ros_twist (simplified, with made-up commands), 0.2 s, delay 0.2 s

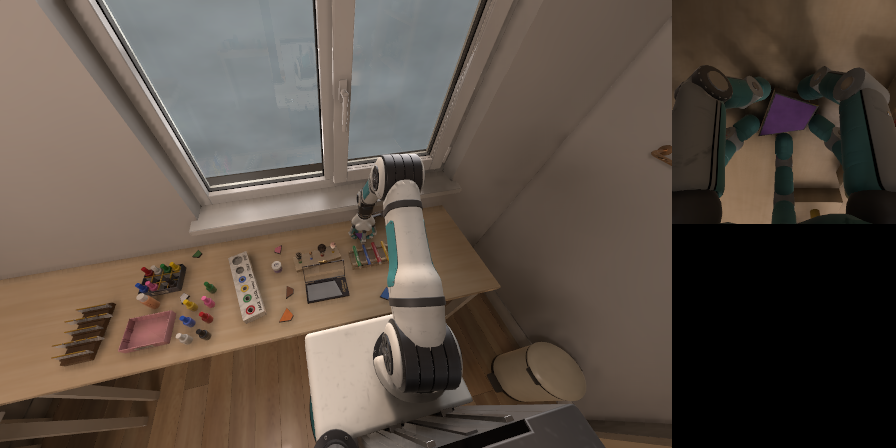R 634 -95 15, 0 0 -100, -70 71 0, 48, tips 0 -32 146, 31 -10 146, 19 26 146, -19 26 146, -30 -10 146. Base. Camera 18 170 907, 62 -14 -77, -21 -98 0

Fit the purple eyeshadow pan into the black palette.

twist: {linear: {x: -0.002, y: 0.000, z: 0.002}, angular: {x: 0.00, y: 0.00, z: 0.00}}
gripper: {position: 0.030}
thumb: {thumb_x: 0.000, thumb_y: -0.012, thumb_z: 0.007}
index: {index_x: 0.016, index_y: -0.006, index_z: 0.010}
middle: {middle_x: 0.010, middle_y: 0.014, middle_z: 0.006}
ring: {ring_x: -0.008, ring_y: 0.014, ring_z: 0.010}
little: {little_x: -0.015, little_y: -0.007, little_z: 0.011}
cmd_vel: {linear: {x: 0.000, y: 0.000}, angular: {z: 0.00}}
